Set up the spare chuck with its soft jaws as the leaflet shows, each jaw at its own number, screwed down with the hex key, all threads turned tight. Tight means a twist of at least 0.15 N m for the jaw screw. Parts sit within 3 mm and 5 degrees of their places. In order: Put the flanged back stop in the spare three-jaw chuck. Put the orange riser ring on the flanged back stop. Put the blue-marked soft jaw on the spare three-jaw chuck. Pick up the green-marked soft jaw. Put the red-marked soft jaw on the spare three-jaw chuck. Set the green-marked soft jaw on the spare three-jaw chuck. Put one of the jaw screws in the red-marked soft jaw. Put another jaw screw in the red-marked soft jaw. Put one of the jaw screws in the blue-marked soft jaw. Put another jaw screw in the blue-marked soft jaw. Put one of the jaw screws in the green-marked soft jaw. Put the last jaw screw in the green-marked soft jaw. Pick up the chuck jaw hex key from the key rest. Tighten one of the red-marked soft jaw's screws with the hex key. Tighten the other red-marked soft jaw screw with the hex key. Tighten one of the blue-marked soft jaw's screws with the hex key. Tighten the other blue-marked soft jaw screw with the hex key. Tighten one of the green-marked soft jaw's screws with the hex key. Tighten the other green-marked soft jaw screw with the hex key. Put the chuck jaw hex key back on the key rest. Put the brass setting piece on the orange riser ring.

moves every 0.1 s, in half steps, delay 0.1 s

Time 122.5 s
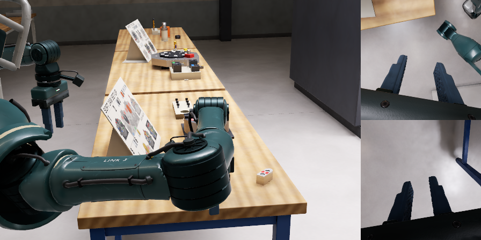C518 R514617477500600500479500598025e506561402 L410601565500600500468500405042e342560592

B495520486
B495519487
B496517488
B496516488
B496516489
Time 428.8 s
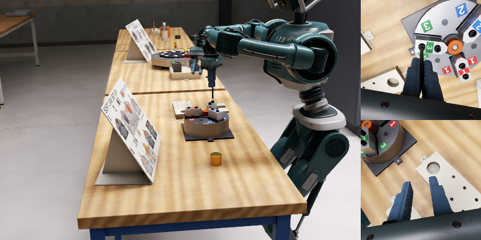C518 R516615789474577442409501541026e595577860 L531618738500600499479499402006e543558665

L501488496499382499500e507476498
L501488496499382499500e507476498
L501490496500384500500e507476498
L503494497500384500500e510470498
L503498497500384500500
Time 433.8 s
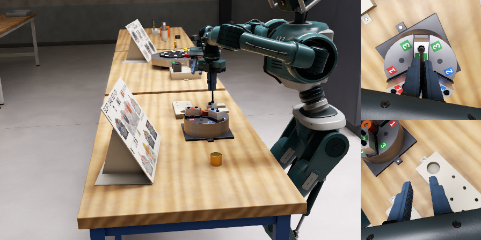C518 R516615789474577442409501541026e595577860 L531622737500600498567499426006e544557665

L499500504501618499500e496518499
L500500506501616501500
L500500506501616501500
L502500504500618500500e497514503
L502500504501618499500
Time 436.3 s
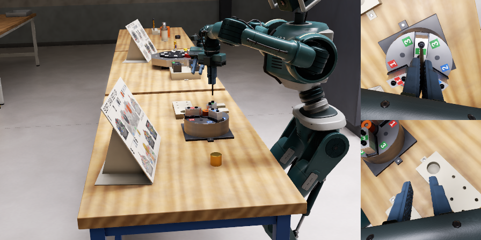C518 R516616789475577442409501541026e595577860 L532615737500600499598500479006e546548665

L504500501500384500500e512470508
L504500501500384500500
L504500501500382500500e515468513
L506502503501382499500
L504500504500384500500e518468516
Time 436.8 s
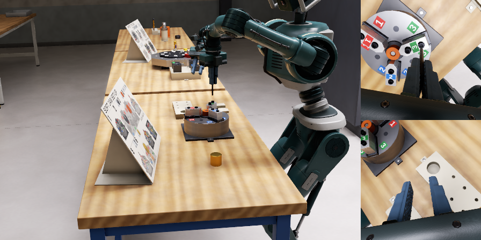C518 R516616789475577442409501541026e595577860 L533615737500600499571501570006e550540668

L502500504500384500500
L499498504500382500500e521466522
L500500503500382500500
L499500504500382500500e524466527
L499500504500384500500
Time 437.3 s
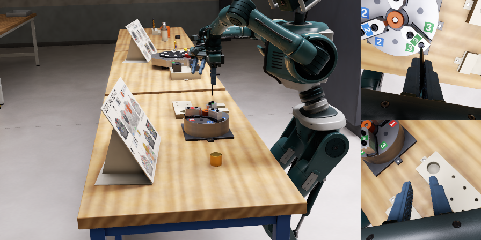C518 R516615789474577442409501541026e595577860 L533615738500600499469501595006e556531674

L497500503500384500500
L496500502500392500500e513486515
L497500500500432500500
hold
hold
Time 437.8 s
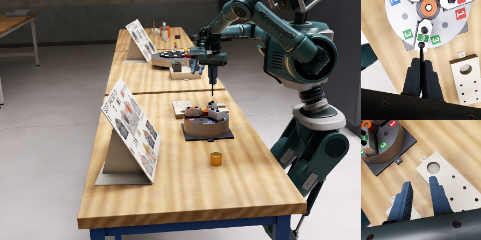C518 R516616789475577442409501541026e595577860 L532615739500600499408501539006e559528678

L501498501500500500500
hold
L500500500
L500504500
L500520500e487516496
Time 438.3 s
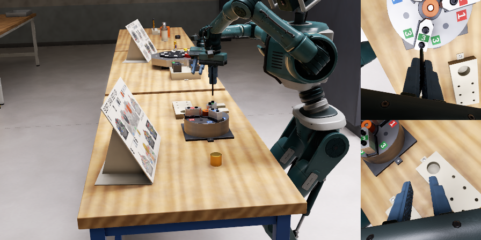C518 R516615789474577442409501541026e595577860 L532615739500600499408501539006e559528678

L500534500e477530495
L499528501e481524497
L499514501
L500508500
L501508499
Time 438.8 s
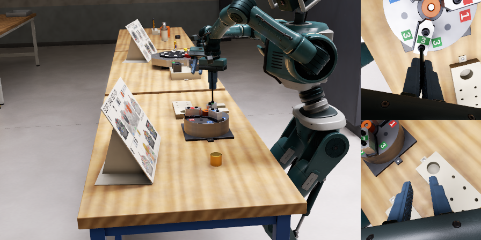C518 R516615789474577442409501541026e595577860 L532621739500600499408501539006e555532677

hold
L500502500
hold
hold
L501500499500550500500
L503500497500600500500e482524475
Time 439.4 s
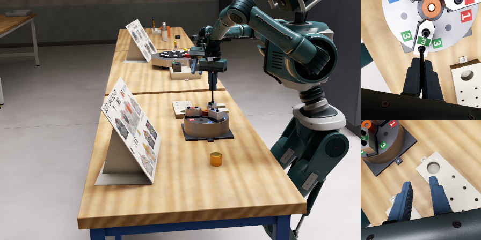C518 R516615789474577442409501541026e595577860 L533622739500600499415501552006e554534676

L503500497501616499500
L501500496500616500500e481530477
L501500496500618500500
L500500497500618500500e484530480
L498500496500616500500
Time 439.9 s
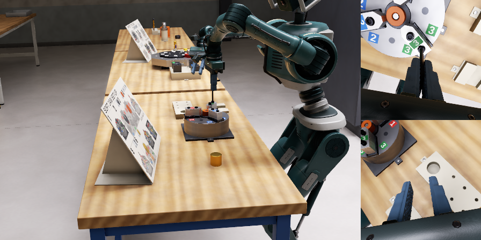C518 R516615789474577442409501541026e595577860 L533622738500600499509501600006e549542670

L498498496501616499500e486528482
L497498497501618499500
L497498497500618500500e490526488
L496498499501616501500
L496500499501618501500e492524490
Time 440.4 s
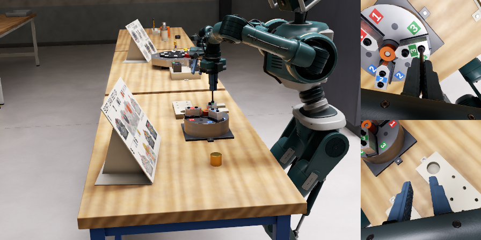C518 R516615789474577442409501541026e595577860 L532622737500600499593500537006e545550666

L496500502500618500500
L496500502500618500500
L496500502501618501500e494520497
L496500504501618501500
L496500504501618501500
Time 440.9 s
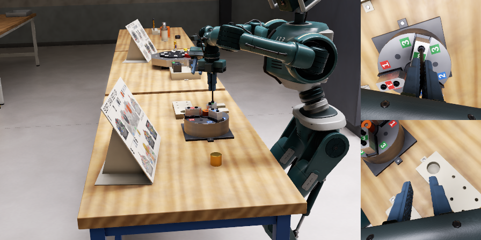C518 R516616789475577442409501541026e595577860 L531622737500600499581499441006e544557665

L497500506500618500500e496516499
L499500504501618499500
L500500506501616501500
L500500506501618501500e497514500
L500500506503618500500
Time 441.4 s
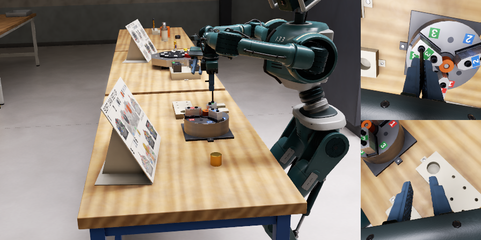C518 R516615789474577442409501541026e595577860 L531622738500600498483498401006e542562665

L502500504501618499500e499510499
L502498504501610501500
L503492503501568501500
L501488501
L499490501
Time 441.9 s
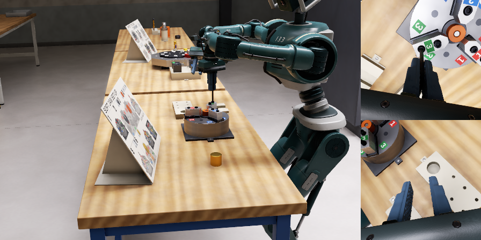C518 R516615789475577442409501541026e595577860 L531621739500600499414500449006e542564666

L500498500500500500500
hold
hold
L499494499500450500500
L497488497499402499500e504480498
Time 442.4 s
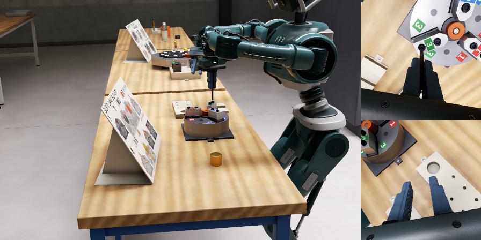C518 R516615789474577442409501541026e595577860 L531620739500600499422500437006e542563665

L496486496499386499500e506474500
L498488496500384500500e506476497
L500488497500382500500e506478497
L501490496500384500500e506476500
L501490496500384500500e507474498
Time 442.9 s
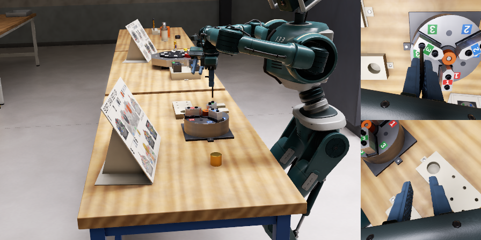C518 R516615789474577442409501541026e595577860 L531617738500600499510499401006e544556665

L501490496499384499500e507476498
L501492496499382499500e507476501
L503496497500382500500e509474502
L504500498500384500500
L504500498500384500500e510474504
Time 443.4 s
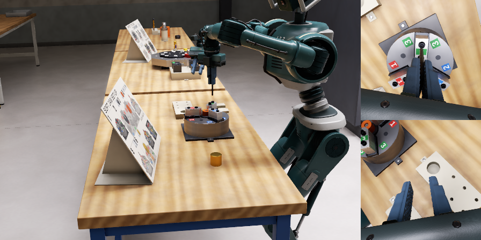C518 R516616789475577442409501541026e595577860 L531615737500600499593500465006e546550665

L504500498500384500500
L504500501500382500500e512470508
L506500503500382500500
L503500503500382500500e515468513
L503500503500384500500
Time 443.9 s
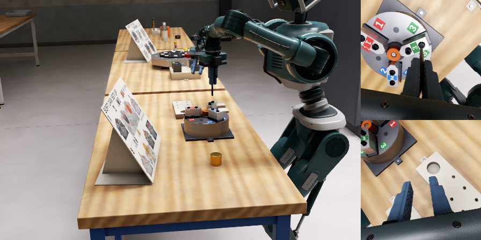C518 R516615789474577442409501541026e595577860 L533616737500600499566501575006e549542668

L502500504500384500500e518468516
L502500504500384500500
L502500504500384500500e521468522
L500500503500382500500
L497500503500382500500e524468524
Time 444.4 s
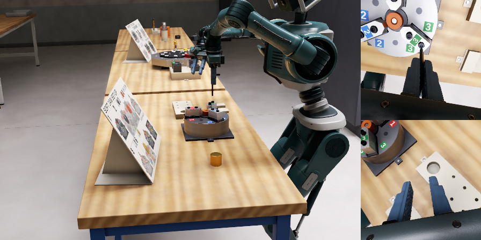C518 R516616789475577442409501541026e595577860 L533616738500600499462501592006e554533673

L497500503500384500500
L497498503500392500500e515482516
L496498502501432501500
hold
Le497504497
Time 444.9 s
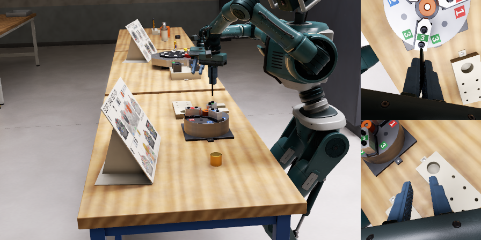C518 R516615789474577442409501541026e595577860 L532615739500600499409500542006e558529677

hold
L500500500499500499500
hold
L501500501500500500500
L501504501
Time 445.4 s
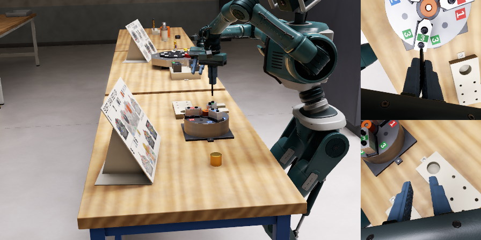C518 R516615789475577442409501541026e595577860 L532615739500600499409501542006e557530677

L501520499
L501536499
L500530500
L500514500
L500508500
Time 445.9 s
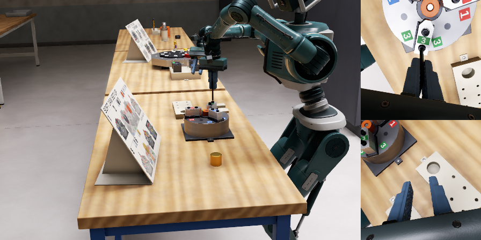C518 R516615789474577442409501541026e595577860 L532621739500600499409501542006e556532678

L500508500
hold
hold
hold
L501500499500548500500
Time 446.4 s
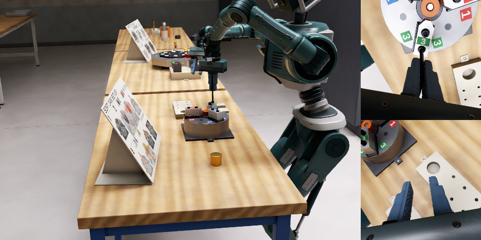C518 R516615789474577442409501541026e595577860 L532622739500600499409501542006e555532678

L503500497500598500500e481524477
L503500497500616500500
L503500497501616499500e480530474
L501500496501616499500
L501500496500616500500
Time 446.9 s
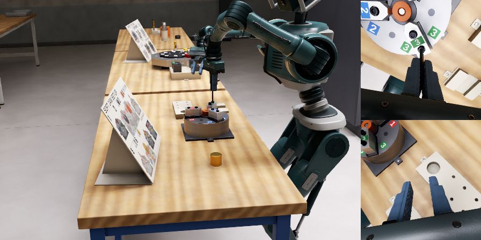C518 R516616789475577442409501541026e595577860 L533623738500600499489501599006e550540671

L500500497500616500500e485528481
L498498496501616499500
L497498497501616499500e488528486
L497500497500616500500
L497500500500618500500
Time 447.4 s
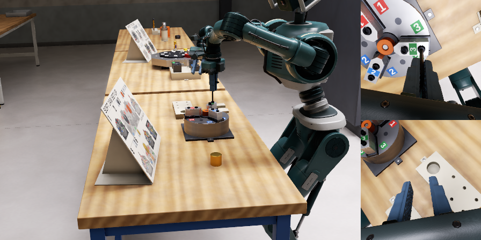C518 R516616789475577442409501541026e595577860 L532623737500600499583500555006e546548667

L497500500500618500500e491524492
L496500502500616500500
L496500502500616500500e493522496
L496500502503616500500
L497500503503616500500e494520495
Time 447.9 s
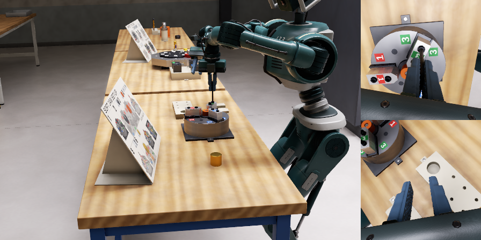C518 R516615789474577442409501541026e595577860 L531623737500600499587499450006e544555665

L499500504500618500500
L497500506500618500500
L499500504501616499500e496518502
L500500506503616500500
L500500506501616501500
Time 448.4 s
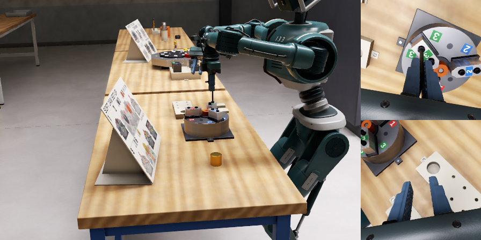C518 R516616789475577442409501541026e595577860 L531623738500600498494498400006e543561665

L502500504500616500500e497512503
L502500504501616499500
L503498503503610500500
L503492503501568501500
L501488501500524500500
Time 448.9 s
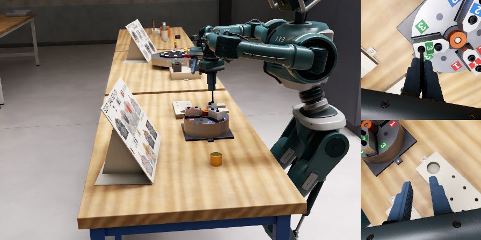C518 R516616789475577442409501541026e595577860 L531623739500600499417499445006e542564665

L500490503
L500498500
hold
hold
L499494499500450500500e503484500
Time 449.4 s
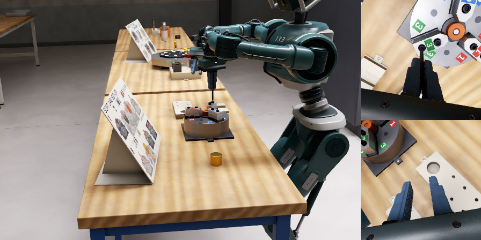C518 R516615789474577442409501541026e595577860 L531621739500600499414499448006e542564666

L497488497500400500500
L497486497500384500500e506476497
L498488496500384500500e506476500
L498488496500384500500e507472498
L500488494500384500500e507474498
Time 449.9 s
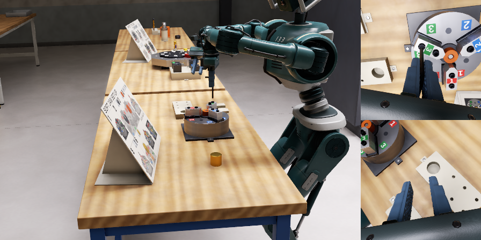C518 R516615789475577442409501541026e595577860 L531617738500600499511499401006e544557665

L501490496500384500500e507476498
L501490496499384499500e507476498
L503492497499382499500e509472502
L503498497500382500500e509474502
L504500498500382500500
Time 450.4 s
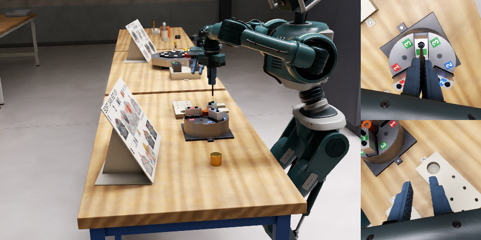C518 R516615789474577442409501541026e595577860 L532616737500600499594499466006e546550665

L504500498500384500500e510474504
L504500501500384500500
L504500501500382500500e513470509
L504500501500384500500
L504500501500384500500e515470513
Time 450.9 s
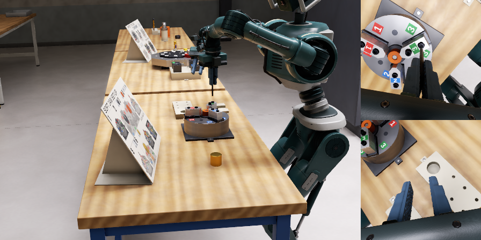C518 R516616789475577442409501541026e595577860 L532616737500600499580501560006e549543667

L503500503500384500500
L502500504500384500500e518468519
L500500503500382500500
L500500503500382500500e521466522
L499500504500384500500
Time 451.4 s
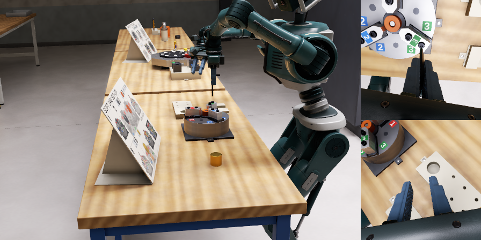C518 R516615789474577442409501541026e595577860 L533616738500600499482501598006e554534672

L499500504500384500500e525468529
L497500503500384500500
L497498503500390500500e512486514
L499498501500432500500
L500500500500476500500
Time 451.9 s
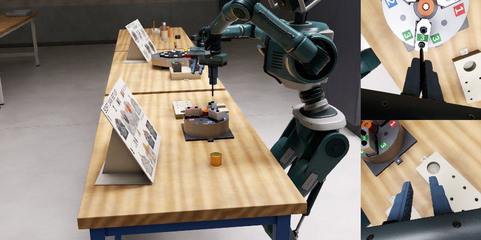C518 R516615789474577442409501541026e595577860 L532616739500600499409501541006e558529677

L500500500
hold
hold
L500520500
L500536500
L500530500
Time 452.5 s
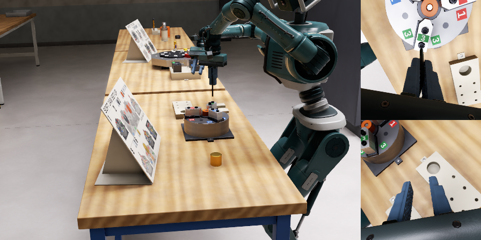C518 R516615789474577442409501541026e595577860 L533619739500600499409501541006e557530678

L499514499
L500508500
L500508500
L500506500
hold
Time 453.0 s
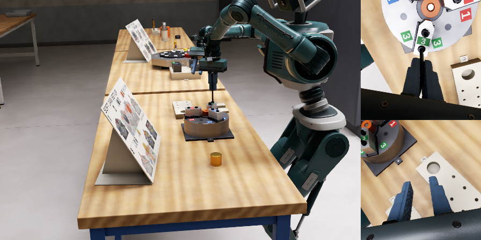C518 R516615789474577442409501541026e595577860 L532622739500600499409501541006e556532679

hold
L501500499500550500500
L503500497501598501500e482522475
L504500496501614501500
L501500496500614500500
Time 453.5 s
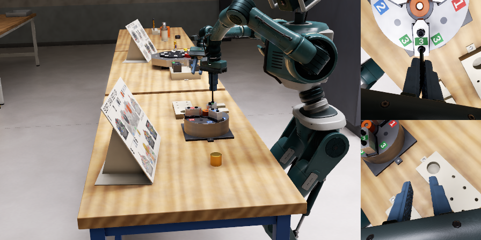C518 R516616789475577442409501541026e595577860 L533623739500600499437500578006e553535674

L501500496499614499500e481532477
L500500497500614497500
L498500496500616500500e484530480
L498500496500616500500
L498500496500616500500e488528484
